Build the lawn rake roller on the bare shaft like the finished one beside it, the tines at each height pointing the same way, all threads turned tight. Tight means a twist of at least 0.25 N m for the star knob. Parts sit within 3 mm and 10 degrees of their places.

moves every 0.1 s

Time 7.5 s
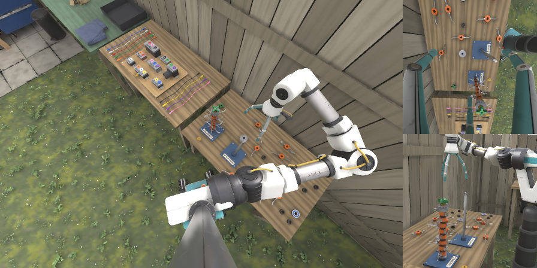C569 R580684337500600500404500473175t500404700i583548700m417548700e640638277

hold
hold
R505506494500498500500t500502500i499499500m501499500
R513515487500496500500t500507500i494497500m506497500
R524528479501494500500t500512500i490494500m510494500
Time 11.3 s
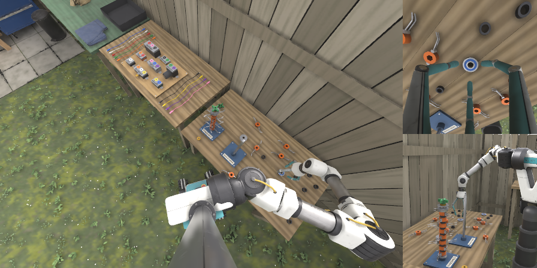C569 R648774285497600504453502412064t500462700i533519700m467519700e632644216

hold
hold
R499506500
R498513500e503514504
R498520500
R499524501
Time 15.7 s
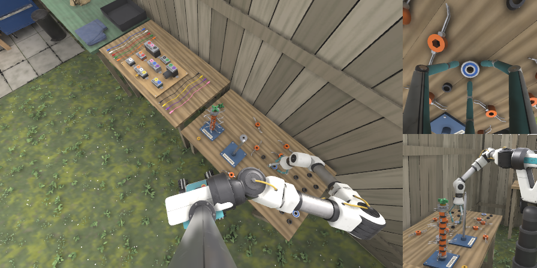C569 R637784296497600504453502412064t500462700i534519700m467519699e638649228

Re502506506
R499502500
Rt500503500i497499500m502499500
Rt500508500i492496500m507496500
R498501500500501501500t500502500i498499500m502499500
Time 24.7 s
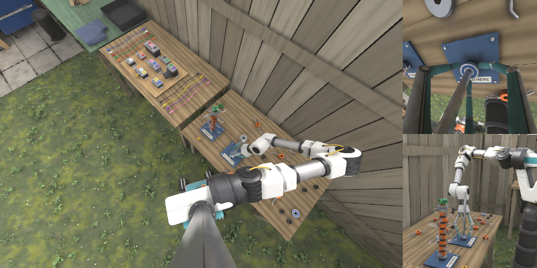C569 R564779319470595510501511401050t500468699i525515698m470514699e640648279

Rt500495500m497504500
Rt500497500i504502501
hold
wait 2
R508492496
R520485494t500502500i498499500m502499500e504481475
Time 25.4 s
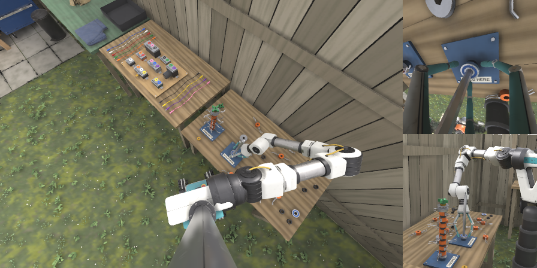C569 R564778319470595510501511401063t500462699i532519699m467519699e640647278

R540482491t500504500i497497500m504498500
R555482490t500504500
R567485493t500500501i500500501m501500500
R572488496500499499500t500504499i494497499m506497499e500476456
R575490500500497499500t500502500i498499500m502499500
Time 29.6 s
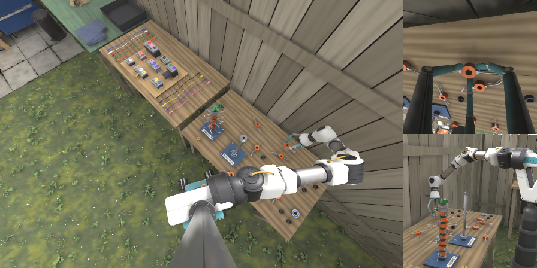C569 R663775334476597504516508402034t500475699i519511698m480512699e641648269

R459437493500499500500e500463465
R455439494
R451441493
R449443492499499500500
R447445492499498500500
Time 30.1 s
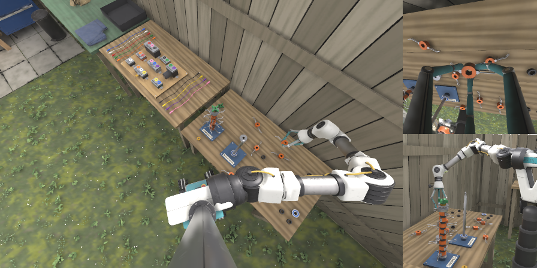C569 R646752331477597504517508402034t500475699i519511698m480512699e640632255

R445447492
R444449492500498501500
R443451492e491478479
R442452492500498501500e491481481
R441453491e491482483
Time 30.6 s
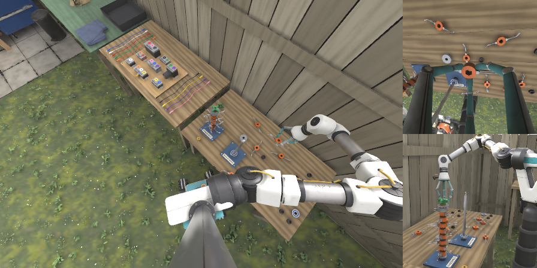C569 R625732328477597504519508402034t500475699i519511698m480512699e636620245

R440454491e491482486
R439455491500499501500
R438456491
R437457491500498501500
R437458491
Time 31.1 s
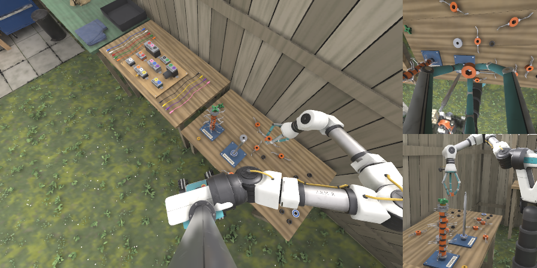C569 R601714325477597504520509402034t500475699i519511698m480512699e632612240

R436460490
R435463490
R434466490499499501500
R434470490
R441479491
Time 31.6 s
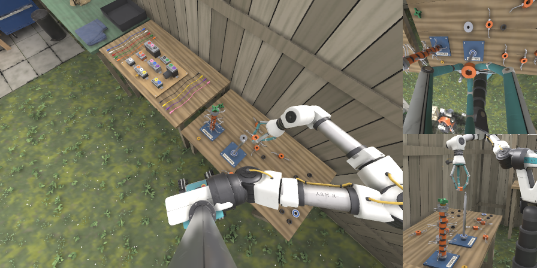C569 R579701322477597503522508403034t500475699i519511698m480512699e630606242

R451488492500499501500i488495497m511491497e502499518
R468495495
R483498497
Ri489494497m513492496
hold
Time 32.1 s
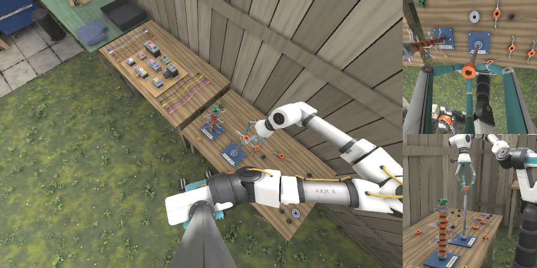C569 R564698320476597502523508403034t500475699i518511699m479511699e630605247

hold
hold
hold
hold
Rt500508498i490493496m513493495
R498499501
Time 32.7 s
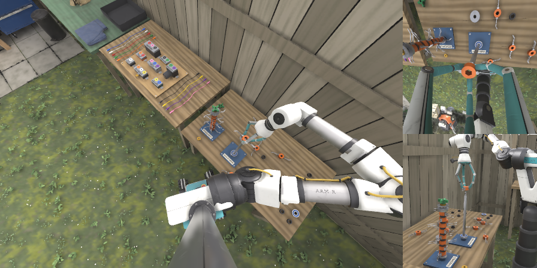C569 R564697320476597503523508403034t500475699i518511699m480511699e630605247

hold
hold
hold
hold
R501504498500502499500
R502510497500503499500
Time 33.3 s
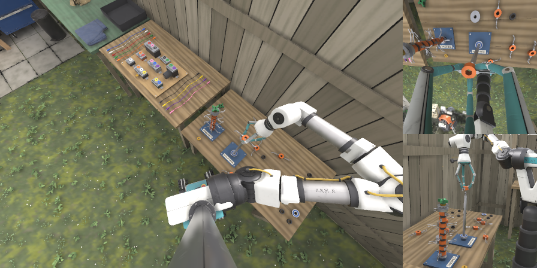C569 R564698320476597503522508403034t500475699i519510699m480512698e630605247

R502519497
R500527497500502500500
R500533498
R499537499
R499544499500500501500
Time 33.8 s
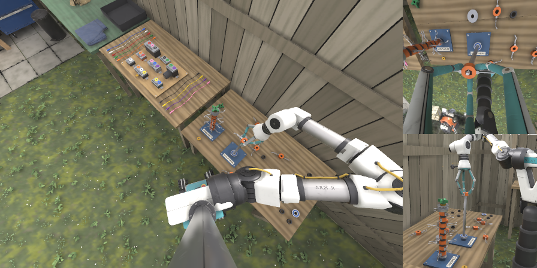C569 R565708319476597503520508402033t500475699i518510698m480512698e632606250

R500554500501500502500
R502563499501500504500
R502569499501500506500
R502572499501500505500i492495498m513492496
R501574499501500504500
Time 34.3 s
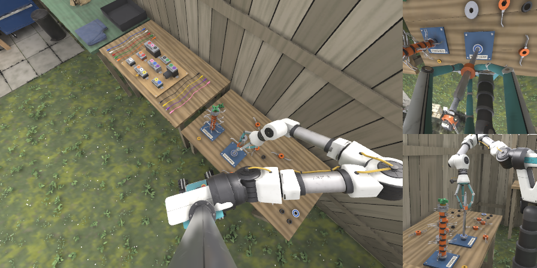C569 R565729320471596504519510402033t500475699i517510697m479512699e636615261

R501575499
R500575499
R500574499
R500572499i494497499m515491495
R500562499
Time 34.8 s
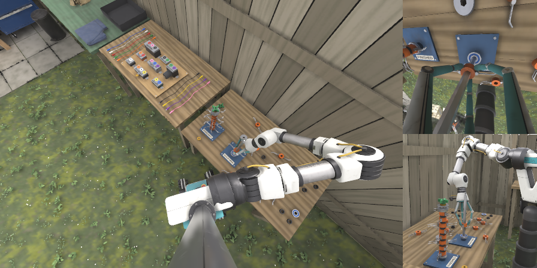C569 R565761319468595504519511402033t500475699i516510697m478512699e640632276

R500549499t500507499i495497500m511493497
R500531499t500502500i498499500m504498499
R500517499t500499500i501500500m499500500
Rt500499500m499501500
Rt500498500i502501500m499501500
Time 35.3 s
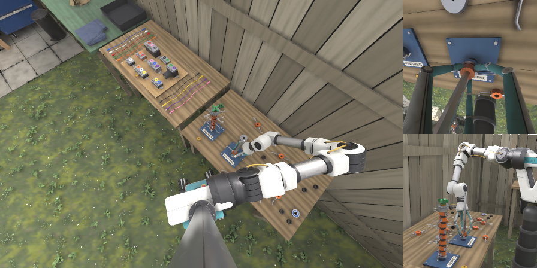C569 R565775319469595504519511402037t500473699i517510697m476512699e639642281

Rt500498500i502502500m499501500
Rt500496500i506504501m497502500
Rt500496500i508505501m497503500
Ri510505502
Ri505503501
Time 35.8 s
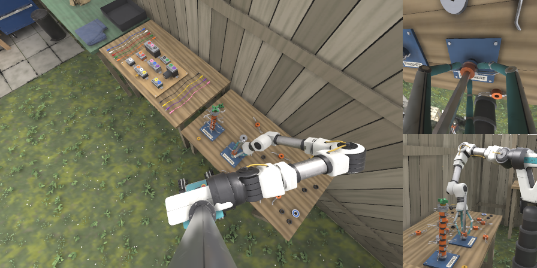C569 R565775319469595504519511402049t500468699i525515698m472516699e639642281

hold
hold
Ri501500500
hold
hold
R498499498
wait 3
R505490497
R513480495t500502500i498499500m502499500
R530473491m503499500e500461473
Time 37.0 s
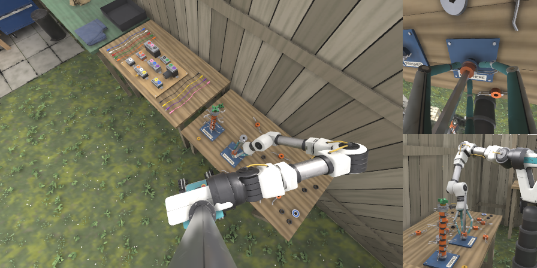C569 R566774319469595504519511402052t500468699i528516699m472516699e639639280

R544470486500499500500t500506499i492496499m508495498e498454463
R557473484500495499500t500502500i498499500m502499500e498456455
R563476483500489498500t500503499i496498499m504497499
R566481482500484497500t500499501i502501501m498501501
R566484482501481497500m498501501
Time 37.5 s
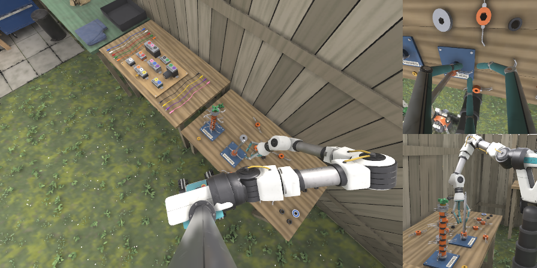C569 R588763313471596501528510405040t500473699i523513699m478513699e638623265

R567487481501478496500
R568490481501477496500
R568492480501476495500
R567495480501475495500
R565497480501475495500
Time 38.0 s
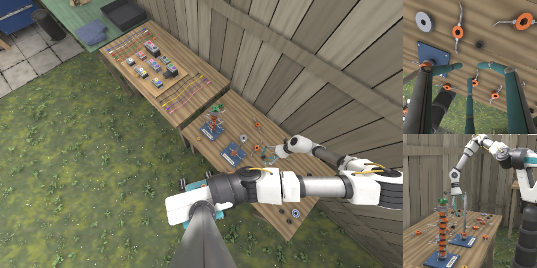C569 R613759306476597495553509416044t500472700i524514700m476514700e637619253

R564498480501475495500e501507483
R563499481502475495500
R562501481502475495500
R562503480502475495500
R563504480503475496500
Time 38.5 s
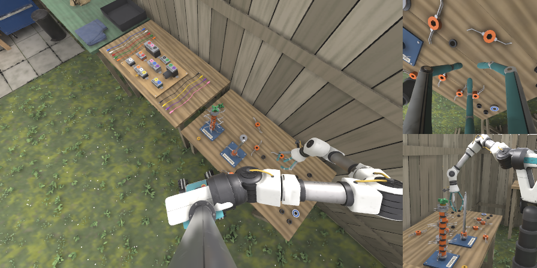C569 R641760298485598490581506441044t500472700i524514700m476514700e637621246

R563505480503475496500
R564506479503475496500
R565508478503475496500
R566510478503476496500
R566513478504476497500
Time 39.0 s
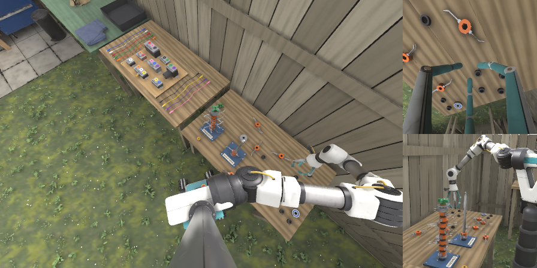C569 R668763290493599491596504472044t500472700i524514700m476514700e638627241

R567514478504477497500e507539493
R566517478504479497500
R563520479503481497500
R552522482502486498500
R539521487501491498500
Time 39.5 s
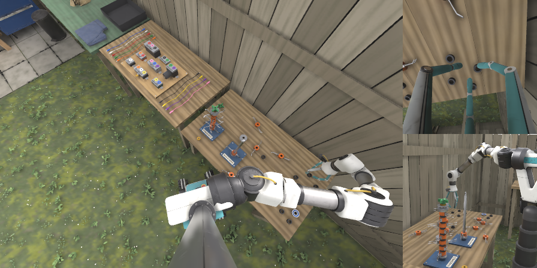C569 R694771282497600495600503499044t500472700i524514700m476514700e640642240

R523515492
hold
hold
R499499500
hold
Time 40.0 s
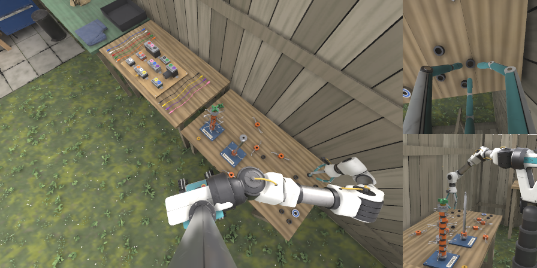C569 R700775280498600495600502502044t500472700i524514700m475514700e640648241

hold
R498505501
R498511502
R497519502
R497523502
R498523501
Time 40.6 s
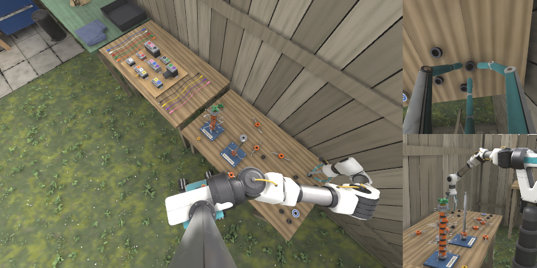C569 R700780280498600495600502502044t500472700i524514700m475514700e641651243

R498520501
R498513501e498527501
Re498521499
R497501499
R497499499500500500500t500503500i498498500m503499500
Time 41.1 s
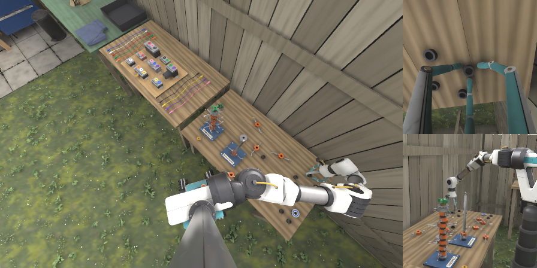C569 R700786281499600495600502502044t500472700i525514699m475514700e640658243

Rt500509500i493496500m508496500
R498500499t500502499i498499499m503499499
Rt500506498i492495498m508495497e499512502
Rt500510497i487492496m513492496
Rt500512497i485492496m514492496
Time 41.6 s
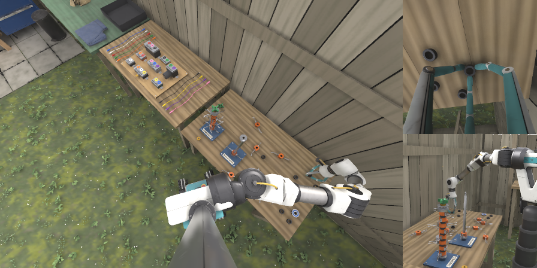C569 R700787280498600495600502503026t500480698i517510698m484509698e640659243

hold
hold
Ri489493497
Rt500508498
hold
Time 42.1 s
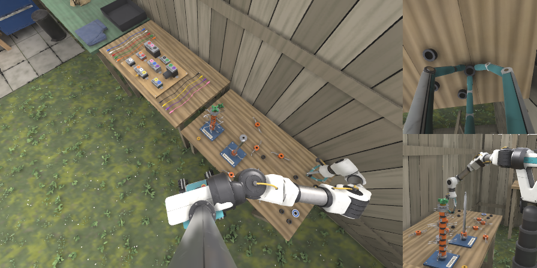C569 R700786280498600495600502503025t500481698i516510698m485509698e640659242

hold
hold
R497498500
R497498501
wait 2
R494486501e499501495
R489472502e499488488
R479456505
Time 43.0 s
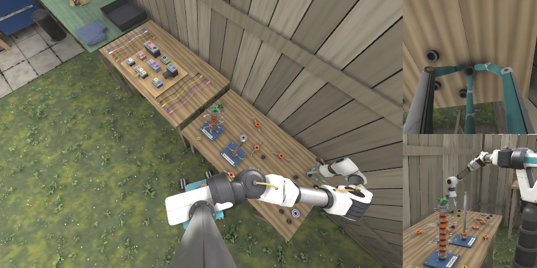C569 R699785281498600495600502503025t500481698i517510698m485509698e640657240

R467445508
R457442512
R450442514
R445445516
R442448517
